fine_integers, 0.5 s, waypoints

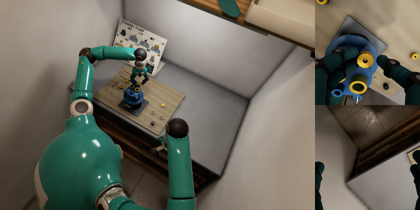R 325 -180 358, 0 0 -100, 0 100 0, 126, tips 0 -75 146, 12 74 147, -12 74 147. L 469 358 185, 0 0 -100, 90 -43 0, 26, tips 0 22 146, 12 -21 146, -12 -21 147. Base. Camera 72 -377 1145, 36 45 -82, 87 -49 11
32510,-18032,35847,-1,31413,7,12610,0,-7488,14559,1152,7362,14674,-1151,7362,14674,46906,35782,18544,26519,16804,14,2633,0,2218,14587,1152,-2139,14636,-1151,-2113,14664,0,0,0

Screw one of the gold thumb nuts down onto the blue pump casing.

32511,-18034,35841,1,31415,6,12610,0,-7487,14560,1152,7360,14675,-1151,7360,14675,46855,35989,18520,13562,28326,30,2604,0,2229,14584,1152,-2064,14627,-1152,-2123,14658,-6,3,-1
